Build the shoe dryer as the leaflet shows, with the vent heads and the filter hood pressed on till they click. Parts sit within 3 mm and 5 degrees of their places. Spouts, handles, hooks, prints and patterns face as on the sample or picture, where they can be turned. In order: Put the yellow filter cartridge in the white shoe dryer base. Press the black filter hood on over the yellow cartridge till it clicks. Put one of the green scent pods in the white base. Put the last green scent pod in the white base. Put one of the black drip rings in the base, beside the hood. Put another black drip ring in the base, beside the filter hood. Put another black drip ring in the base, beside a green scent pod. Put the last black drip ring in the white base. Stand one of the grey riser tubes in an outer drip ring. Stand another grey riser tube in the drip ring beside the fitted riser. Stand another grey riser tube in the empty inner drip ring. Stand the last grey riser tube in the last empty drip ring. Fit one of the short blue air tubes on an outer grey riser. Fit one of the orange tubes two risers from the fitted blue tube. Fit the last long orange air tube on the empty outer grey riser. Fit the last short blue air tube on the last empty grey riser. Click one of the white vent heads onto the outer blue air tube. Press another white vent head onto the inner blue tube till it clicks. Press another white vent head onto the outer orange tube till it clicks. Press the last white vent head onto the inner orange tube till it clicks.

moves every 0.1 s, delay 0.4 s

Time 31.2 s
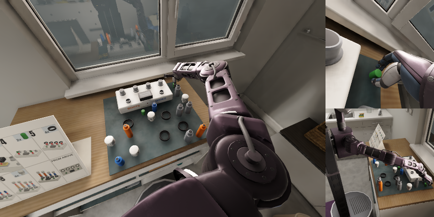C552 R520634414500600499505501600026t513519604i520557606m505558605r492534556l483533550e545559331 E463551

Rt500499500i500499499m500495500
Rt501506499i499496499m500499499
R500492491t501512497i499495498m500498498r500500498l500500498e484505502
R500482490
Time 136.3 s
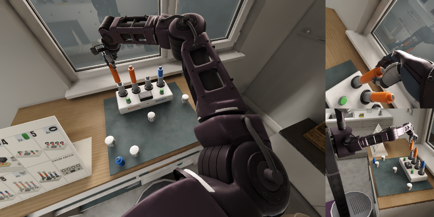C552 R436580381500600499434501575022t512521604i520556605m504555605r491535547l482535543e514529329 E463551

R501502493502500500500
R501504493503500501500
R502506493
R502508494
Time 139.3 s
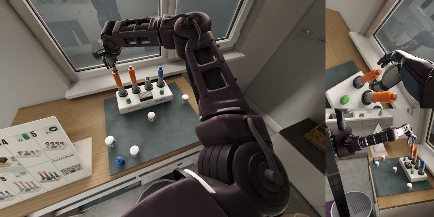C552 R438579371499600502427498569053t513506604i520572605m505572605r491534553l482533549e521526329 E463551

R507514448499480499500e509510503
R507515451499479499500e506511503
R506515454499479499500e505514504
R506516456499479499500e503514504
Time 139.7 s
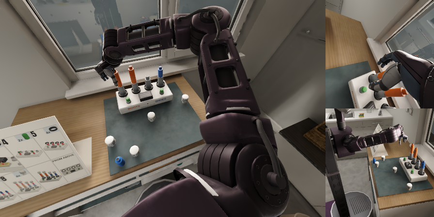C552 R441582350499600502414498550053t513506604i520572605m505572605r491534555l482533550e530525330 E463551

R506516457499480499500
R506517458499480499500
R506517457500479499500
R506519456500479499500
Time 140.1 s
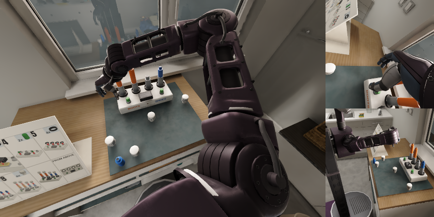C552 R444588331499600501402499521053t513506604i520572605m505572605r491534555l482533550e533527330 E463551

R507521454499480499500
R507524451499480499500
R508527448499480499500e488515504
R508531447500481499500
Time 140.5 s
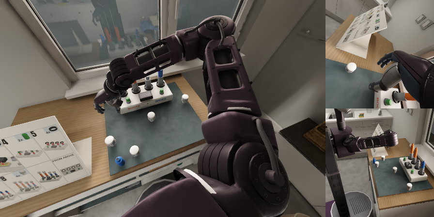C552 R446593318500600501400500497053t513506604i520572605m505572605r491534555l482533550e533531331 E463551

R508535448500484499500
R507538453499487499500
R507539458499489500500
R506534469500492500500
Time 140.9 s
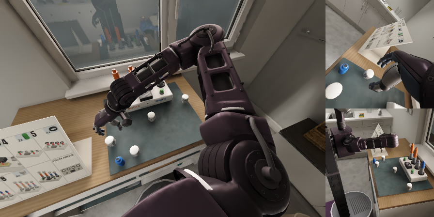C552 R449603299500600501404500471053t513506604i520572605m505572605r491534555l482533550e527536332 E463551

R504527481500495500500
R502517490500497499500
hold
hold
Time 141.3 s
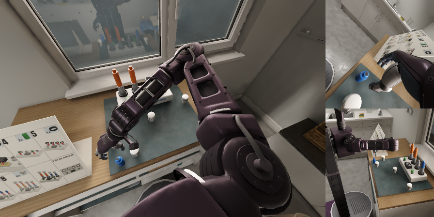C552 R452617285500600500410500457053t513506604i520572605m505572605r491534555l482533550e521549333 E463551

hold
R500508498t500506500i500495500m500495500
R499515500
R500522500i500495500m500495500
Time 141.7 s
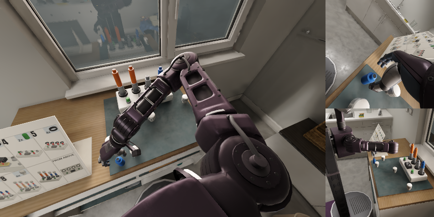C552 R452621283500600500411500454053t513506604i520572605m505572605r491534555l482533550e519553333 E463551

R500524498t500504500i500495500m500495500
R501521497t500504500i500495500m500495500
R501515496t500504500i500495500m500495500
R501509496t500504500i500495500m500495500
Rt500504500i500494500m500495500
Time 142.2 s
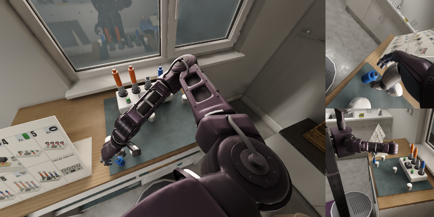C552 R452626284500600500411500454043t513512604i520567605m505567605r491534555l482533550e519558332 E463551

Rt500504500i500494500m500495500
Rt500504500i500494500m500495500
Rt500504500i500496500m500495500
Rt500499500i500500499m500495500
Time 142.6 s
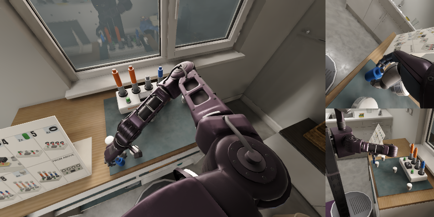C552 R452631285500600500411500454032t513516604i520560605m505560605r491534555l482533550e519561332 E463551

Rt500502499i499497499m500499499
R501496497500500500500t501513497i499492498m500496498r500500499l501500499e501487502
R502485499500502500500t502524493i498488497m499492496r500500497l501500498e503478503
R504473508500504500500t503529491i498486496m499488495e511468504
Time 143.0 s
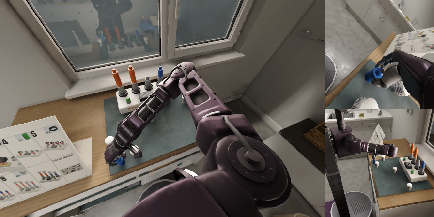C552 R452631285500600500411500454025t513518605i520556606m505555606r491534555l482533550e519561332 E463551

R507466521500506499500t503527491i498485495l501500498
R509465533500509499500i498484495r500500498l501500498
R511468541500512499500r500500498
R511471545500514500500r500500498l500500498
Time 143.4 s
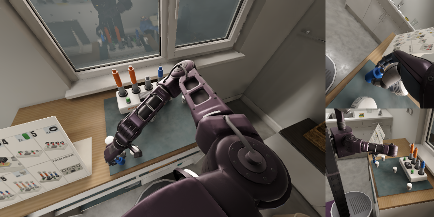C552 R452627285500600500410500456022t512520604i520555606m505554605r491534553l482533549e521556333 E463551

R512474548501516500500
R511477549501518499500r500500498l500500498
R511481547500520499500
R510483545500521499500
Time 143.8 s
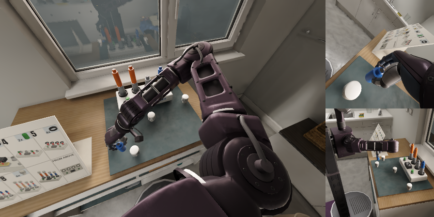C552 R456612303500600500404500471022t512520604i520555606m505554605r492533551l483533546e534541333 E463551

R511485543501521499500r500501499l500501499
R510486541501521500500e510498497
R510487540501521500500e506498498
R509488540500521500500e503498499
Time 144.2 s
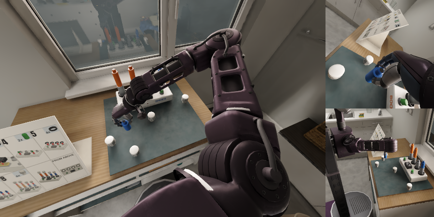C552 R459604321500600499400500493022t512520604i520555606m505554605r492533549l482533545e546536331 E463551

R510488541500521499500r500501499l500501499
R510488543501521499500
R510488545501521500500
R511488548501520500500
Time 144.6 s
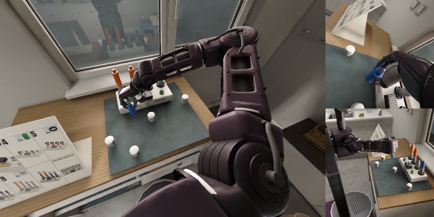C552 R463598339500600500402500522022t512520604i520555606m505554605r492534548l482534544e551534329 E463551

R512489551500520500500i497484494r499501499
R513489553500518499500
R513490554501516499500e476502507
R513492553501513500500e472504508
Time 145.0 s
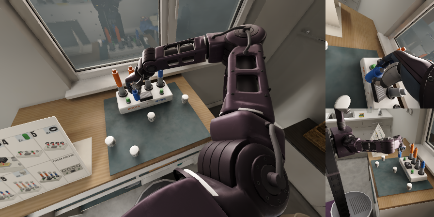C552 R467594357500600500413500548022t512520604i520555606m505554605r492535548l482535543e553533328 E463551

R512494552501511500500
R511499543501509500500
R507506528501506499500
R504509512
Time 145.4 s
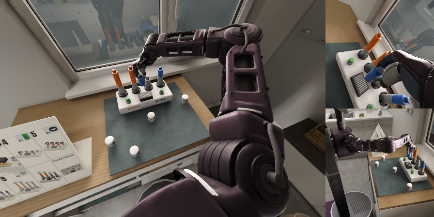C552 R472589379500600499426501567022t512520604i519555606m504554605r491536547l482535543e548532329 E463551

R502506502501501500500
hold
hold
Rt502526491m500490496
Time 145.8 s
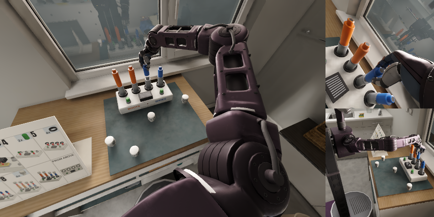C552 R475590396500600499434501575022t512520604i519555606m504554605r491536547l482535543e542535331 E463551

hold
R500500495500500501500
R500500496499500503500
R501501496498500504500
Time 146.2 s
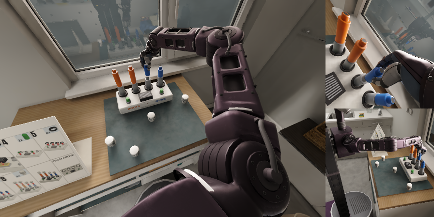C552 R475591397500600500434500575022t512520604i519555606m504554605r491536547l482535543e542535331 E463551

R501502496498500504500
R501505495
R500507495
R500510495
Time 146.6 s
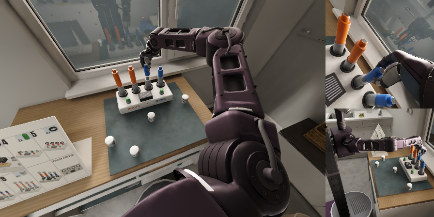C552 R475591397497600499434499575022t512520604i519555606m504554605r491536547l482535543e543536331 E463551

R500512495
R501514495
R501516495
R501517495
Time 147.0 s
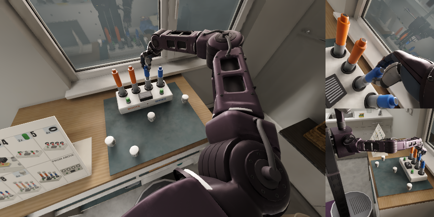C552 R475593397494600497434498575022t512520604i519555606m504554605r491536547l482535543e543538331 E463551

R501515496
R501508495
R501503495
R501502495
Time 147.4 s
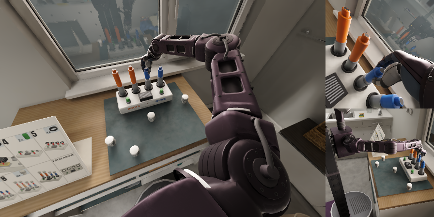C552 R475598397494600497434498575022t511520604i519555605m504554605r491536547l482535543e542541332 E463551

hold
hold
R501501495t502514497i500492498m500495499
R500500495t500499500i500499500m500499500
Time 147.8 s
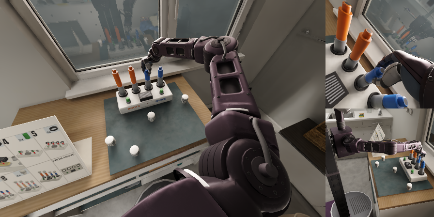C552 R475599398494600497434498575022t511520604i519555605m504553605r491536547l482535543e542541332 E463551

Rt500498500i500502500m500502500
R500499494t500496500i499504500m500504500
Rt500492500i499511500m500512500r500500501l500500501
R501495494t501480499i500522500m500523500r501497503l500499503
R501487495t501485500r500498505l500499502
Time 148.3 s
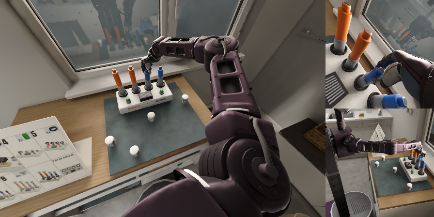C552 R475599397494600497434498575025t511517605i519556606m504554605r491536547l482535543e542541332 E463551

R502476494m501512500r500499503l501499504e487497502
R510466492t501499500i501503499r500500502e496493500
R521463488500499499500r500500502l500500503e507491497
R536475483500497499500
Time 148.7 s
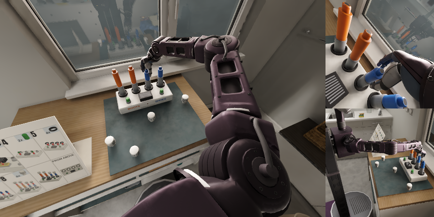C552 R475597397494600497434498575061t512502604i519575606m505575605r492534550l481534545e543540332 E463551

R547494480501496499500r500500502
R551510480501496499500r500500502
R551520480501495498500l501500501
R548526480500494498500r500500502
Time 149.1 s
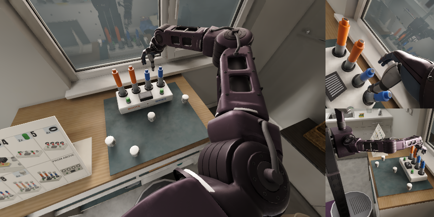C552 R482585394495600497433498574065t513501604i520578605m505578605r491534553l482534549e552535329 E463551

R546529480500494498500
R545531480500494498500l500499500
R544533481501494498500l500499500
R542535482501495498500
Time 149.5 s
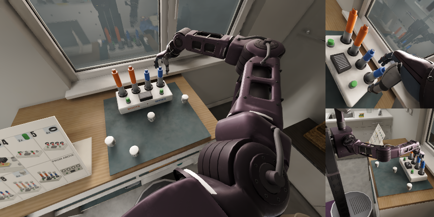C552 R502592388496600499428498569065t513501604i520578605m505578605r492534555l482534549e569541322 E463551

R540537483500496498500
R537538483500497499500
R533537485500497499500
R524532488
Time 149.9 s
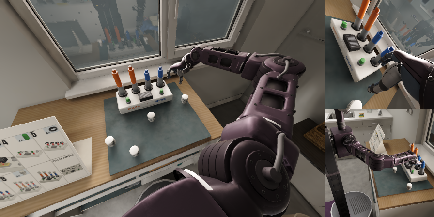C552 R521606382499600500422499563065t513501604i520578605m505578605r492533556l482533550e581548314 E463551

R514525491
R505513493
hold
hold
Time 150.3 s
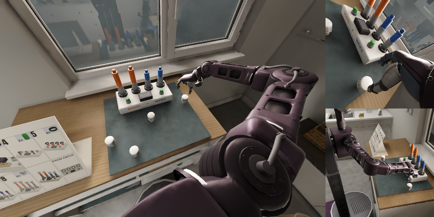C552 R532619379499600500420499560065t513501604i520578605m505578605r492533556l482533550e586552308 E463551

R498499495
hold
R498504496t500505500i500493500m500495500
R498514497
R498520497t500505500i500494500m500495500
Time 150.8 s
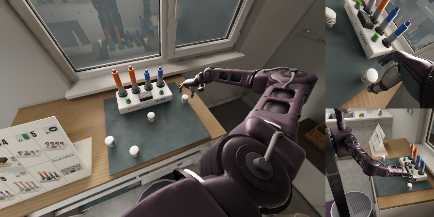C552 R534623378499600500420500560065t513501604i520578605m505578605r492533556l482533550e586552308 E463551

R499520497t500505500i500494500m500495500
R499513496t500505500i500494500m500495500
R499506496t500504500i500494500m500495500
Rt500504500i500495500m500495500
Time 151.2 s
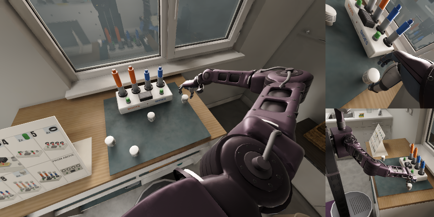C552 R534628378499600500420500560055t513505604i520572605m505573605r492533556l482533550e584552310 E463551

Rt500504500i500495500m500495500
Rt500504500i500496500m500495500
Rt500504500i500496500m500495500
Rt500499500i500501500m500495500
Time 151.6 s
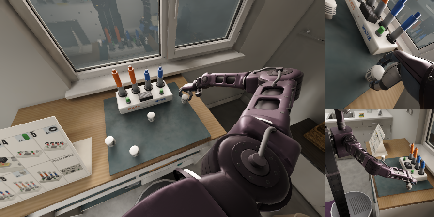C552 R534632379499600500420500560043t513510604i520565605m505567605r492533556l482533550e583553312 E463551

Rt500499500m500495500
R499498495t500501500i499500500m500499500
R499496495t501515498i499493499m500495498r500500498l500500499
R498487495t501522496i499490498m500493497l501500498
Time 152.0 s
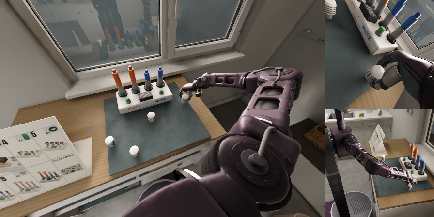C552 R534632379499600500420500560037t513512605i520562605m505562606r492533556l482533550e583553312 E463551

R496475497t501521496m500491497r500500497
R491462501500501499500t501523494i499489497m499489496l501500498
R485453505500503499500t502527492i499487497m499487495r500500498l500500498
R478450509500504500500r500500498l500500498
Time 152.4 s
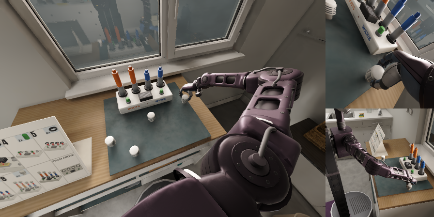C552 R534630379499600500420500560034t513514604i520561605m505560605r492533554l482533549e583553311 E463551

R474451512500505500500t502526493r500500498l500500498
R470453515500505500500i498486497r500500498
R469455517500506499500r500500498l500501498e464483529
R467457517500506500500e460479530
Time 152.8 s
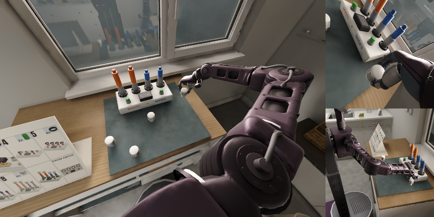C552 R529614382500600500422500563033t513515604i520561605m505560605r492533552l482533546e584551311 E463551

R466458519500507500500e455480531
R464460520500506500500m500488496r500501499l500501499e450482530
R462463520500505499500e444481529
R461468520500504499500e439484527
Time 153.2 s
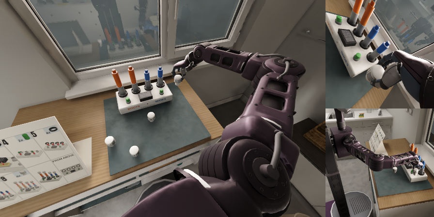C552 R517597389500600500427500569033t513515604i520561605m505560605r492533549l482534544e576545317 E463551

R463474519501504500500e438488524
R472488513r500501499
R483501507t503528492i499485496m500487495
R494506500t503531489i498483495m500485494
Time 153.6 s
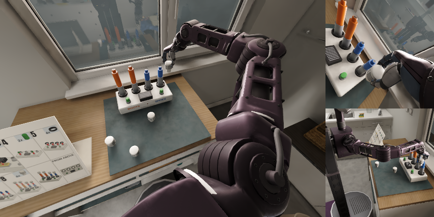C552 R501580400501600499433501574033t513515604i520561605m505560605r492534549l482535543e561537325 E463551

Rr500501499
Rt503531490
hold
hold
